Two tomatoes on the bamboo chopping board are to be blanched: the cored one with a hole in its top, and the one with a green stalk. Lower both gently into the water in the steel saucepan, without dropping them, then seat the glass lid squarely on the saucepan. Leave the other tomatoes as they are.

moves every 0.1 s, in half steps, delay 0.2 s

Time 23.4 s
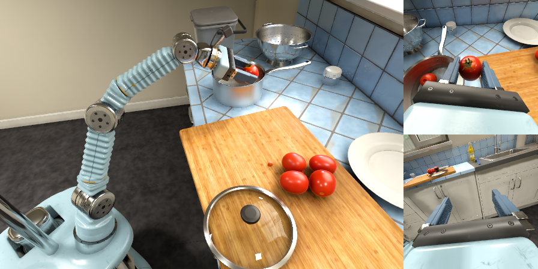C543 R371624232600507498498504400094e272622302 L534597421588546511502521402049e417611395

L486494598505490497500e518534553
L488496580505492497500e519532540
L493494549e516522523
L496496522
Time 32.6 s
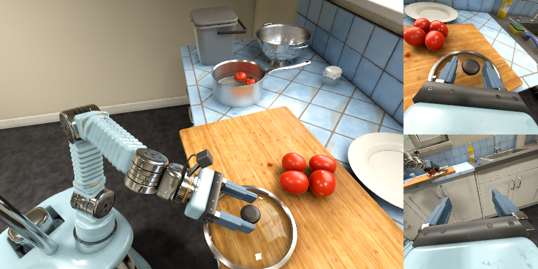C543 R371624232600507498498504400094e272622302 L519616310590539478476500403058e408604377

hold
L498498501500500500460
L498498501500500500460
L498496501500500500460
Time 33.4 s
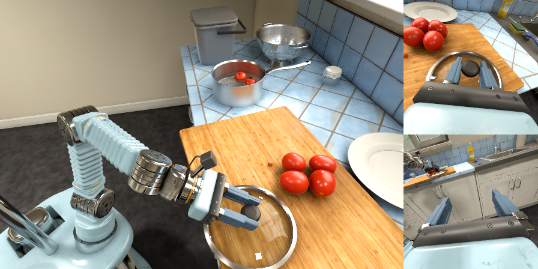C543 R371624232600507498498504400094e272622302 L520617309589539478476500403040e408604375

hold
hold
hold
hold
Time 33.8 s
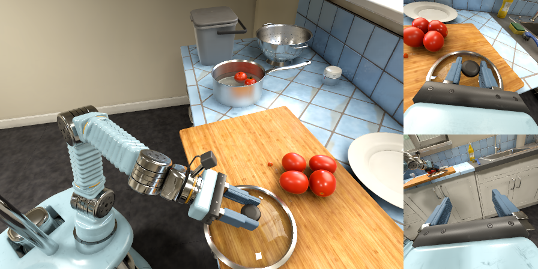C543 R371624232600507498498504400094e272622302 L520617309589539478476500403040e408604375

L492480516500496500500
L483462532500494500500
L472440550500492500500
L468426562499492498500e528522574
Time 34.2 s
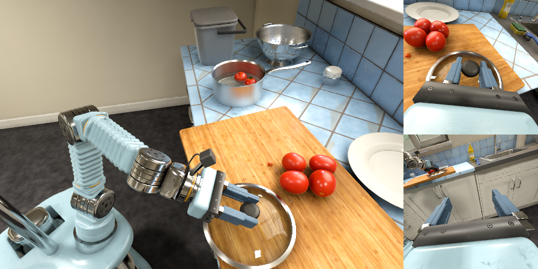C543 R371624232600507498498505400094e272622302 L519615311590539479477500403040e408604376

L470422578499488498500e530524570
L477426592499484498500
L485436599499482498500
L493446608499478498500
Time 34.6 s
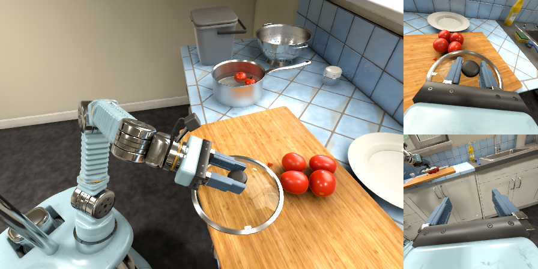C543 R371624232600507498498504400094e272622302 L514602325591539486484500401040e413608389

L503462615500476500500
L513474616500474500500e505514531
L519482619499474498500e501514529
L520488618500474497500e500512527
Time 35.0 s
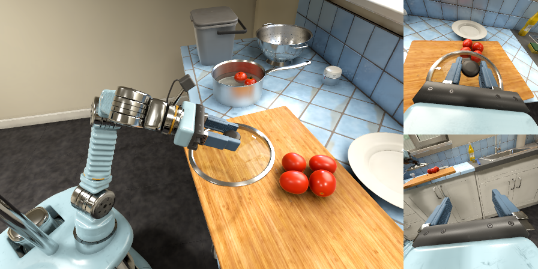C543 R371624232600507498498504400094e272622302 L513593346592539499499500400040e417612398

L523492619502474499500e500512524
L522490617500474500500e508514521
L522490617499474498500e514516520
L521490615499474498500
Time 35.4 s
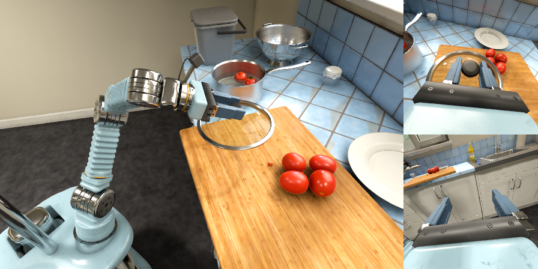C543 R371624232600507498498504400094e272622302 L518592370591539516517500402040e417615404

L519492617502474499500
L516492616502476499500
L515492617502478499500
L513492616500480500500
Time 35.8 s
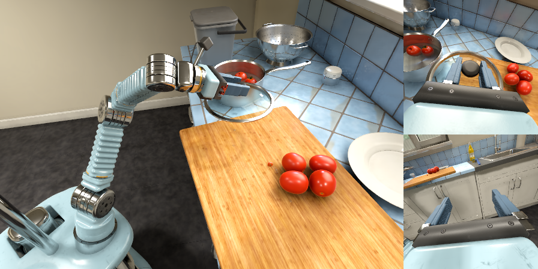C543 R371624232600507498498504400094e272622302 L523591394586539532535500406040e419618407

L510492613500480500500e504504502
L510492613500480497500e507504503
L506494616500482497500e511506502
L505494614500484500500e515510497
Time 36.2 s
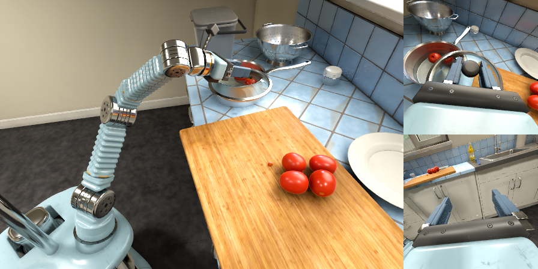C543 R371624232600507498498504400094e272622302 L526591418581539544548500412040e421619408

L504494605502486499500e522510497
L501492595502488499500e529514496
L501494573502490499500e530514494
L500494549e523510491
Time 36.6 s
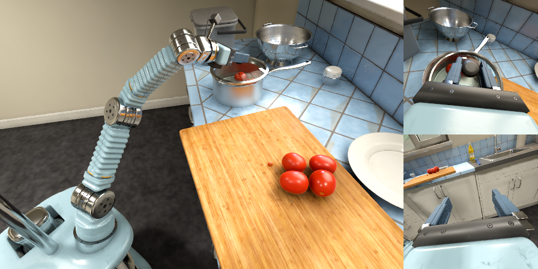C543 R371624232600507498498504400094e271622302 L528591441576539553557500418040e424621408

L498492521
L497492507499498498500
hold
hold
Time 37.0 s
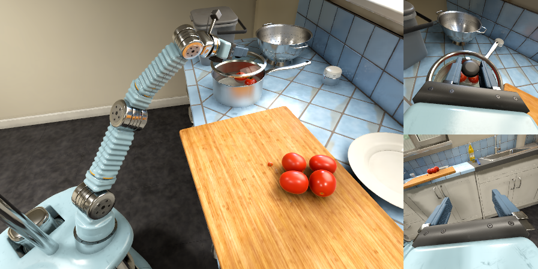C543 R371624232600507498498504400094e272622302 L528591450574539555560500420040e429623407

L498494497502500499500
hold
hold
hold
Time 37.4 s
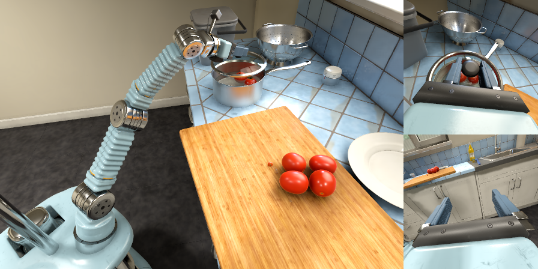C543 R371624232600507498498504400094e272622302 L529591450573539556561500420040e429623407

hold
hold
L496494498
hold
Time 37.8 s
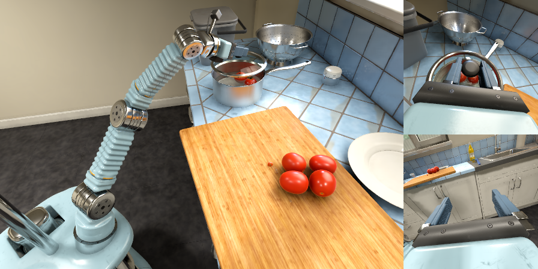C543 R371624232600507498498504400094e272622302 L529591450573539556561500420040e429623407

L496492498
hold
hold
hold
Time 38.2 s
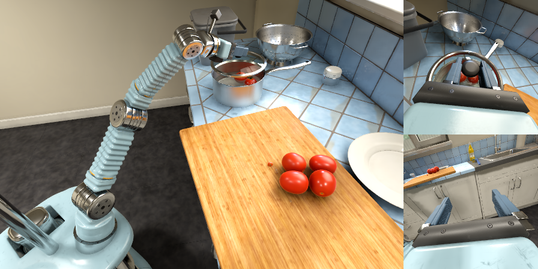C543 R371624232600507498498504400094e272622302 L529591450573539556560500420040e429623407

L498510494
L500526493
L498534494
L496528498
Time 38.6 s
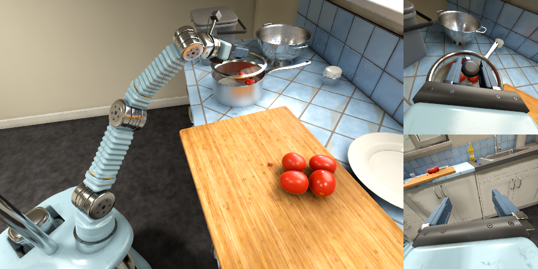C543 R371624232600507498498504400094e272622302 L529593449573538556561500420040e428623408

L496518498
L496510498
L496502498
hold
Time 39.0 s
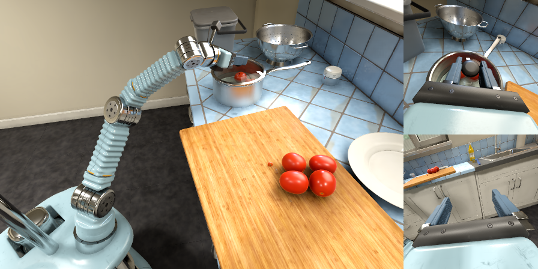C543 R371624232600507498498504400094e272622302 L529599449573539556561500420040e422623414

hold
L497498500500500500528
hold
hold
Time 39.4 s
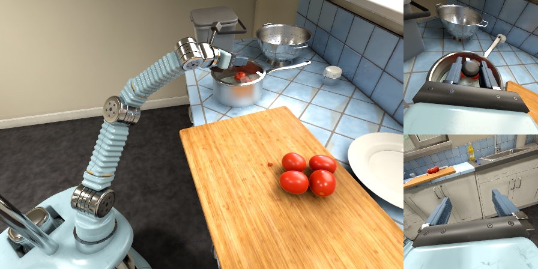C543 R371624232600507498498504400094e272622302 L529599449573538556561500420043e421623414

hold
hold
hold
L498494497
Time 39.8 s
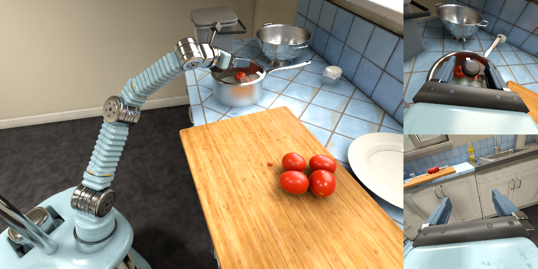C543 R371624232600507498498504400094e272622302 L528599449573538556561500420068e421624414

L486486488
L469476478500500500526
L450464464
L439456455e470490506
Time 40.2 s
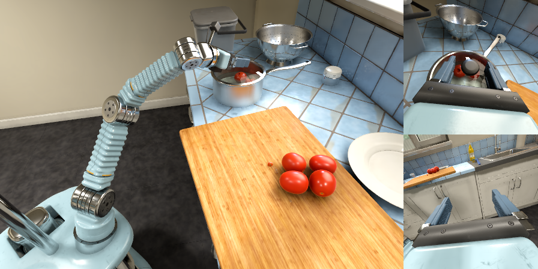C543 R371624232600507498498504400094e272622302 L527598447574538556560500420069e420623414

L436454448e482502513
L438460454e493508515
L451470466e500508510
L465476476e506506508
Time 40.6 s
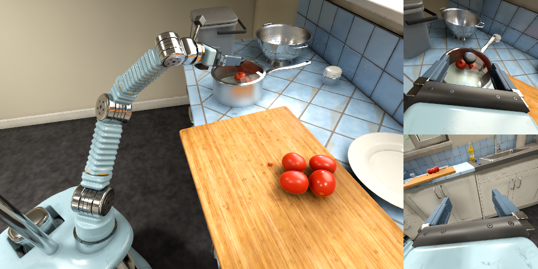C543 R371624232600507498498504400094e272622302 L515590438574538556560500420094e414621415

L482488488e505502504
Le503502500
hold
hold
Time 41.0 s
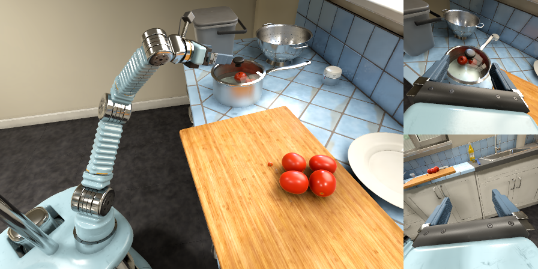C543 R371624232600507498498504400094e272622302 L509586434574538556560500420094e414622417

hold
hold
hold
L500498500
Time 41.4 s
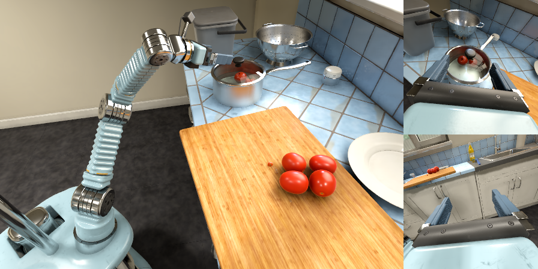C543 R371624232600507498498504400094e272622302 L509587434573538556561500420094e415623417

hold
hold
hold
hold
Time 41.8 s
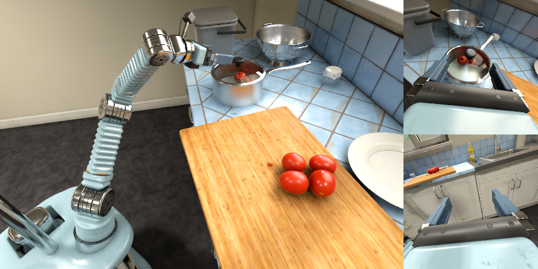C543 R371624232600507498498504400094e272622302 L509587434573538556561500420094e415623417

hold
hold
hold
hold
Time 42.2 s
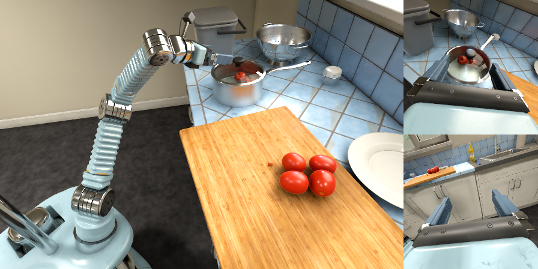C543 R371624232600507498498504400094e272622302 L509587434573538556561500420094e415623417

hold
hold
hold
hold
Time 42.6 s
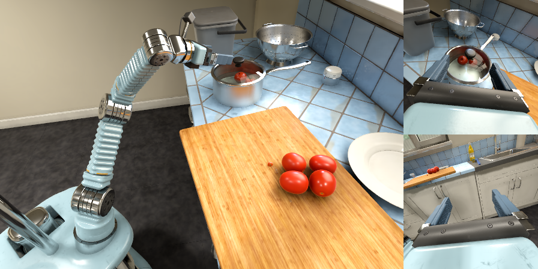C543 R371624232600507498498504400094e272622302 L509587434573538556561500420094e415623417

hold
hold
hold
hold
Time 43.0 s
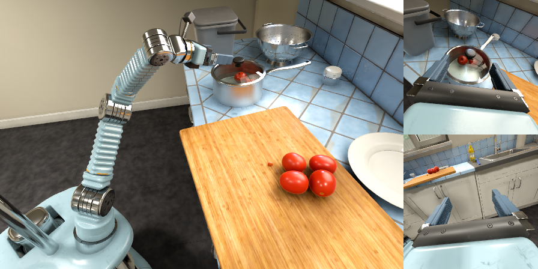C543 R371624232600507498498504400094e272622302 L509587434573538556561500420094e415623417

done
